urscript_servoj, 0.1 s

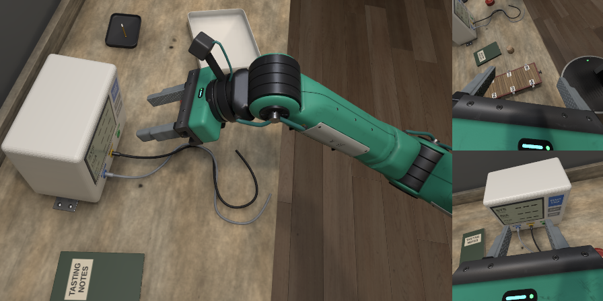R joints 7 45 16 113 -138 67 10, 616 -525 173, 84 -4 -55, -6 -100 -1, 60. L joints 55 26 -42 109 -85 86 -57, 514 4 240, -16 -73 -66, -83 46 -31, 110. Torso joints 657. Camera 525 -177 671, -6 -52 -85, -99 -7 11
servoj([0.1261, 0.7909, 0.2708, 1.9678, -2.4098, 1.1769, 0.1693]) # right
rq_move(116) # right
servoj([0.9631, 0.4580, -0.7296, 1.8972, -1.4914, 1.4994, -0.9971]) # left
rq_move(0) # left
set_torso([0.657])

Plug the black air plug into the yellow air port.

servoj([0.1255, 0.7945, 0.2750, 1.9700, -2.4040, 1.1807, 0.1691]) # right
